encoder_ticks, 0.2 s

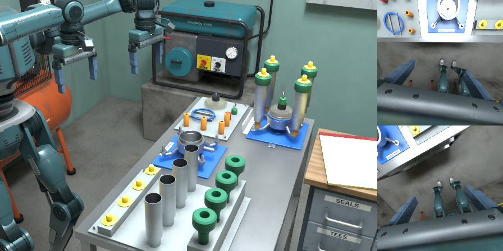R joints 112 9 -88 86 -68 97 -102, 416 27 291, 0 0 -100, 0 -100 0, 110. L joints 116 50 -98 92 107 -101 43, 473 268 284, 1 0 -100, -1 -100 0, 110. Torso joints 449. Base. Camera 1304 -703 783, -49 72 -49, 82 57 2
3327,2154,1047,3021,1271,3153,887,110,3366,2617,935,3098,3265,898,2532,110,449,0,0,2048

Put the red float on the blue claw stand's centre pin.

3327,2154,1047,3020,1271,3153,886,110,3364,2615,935,3094,3266,897,2530,110,449,0,0,2048
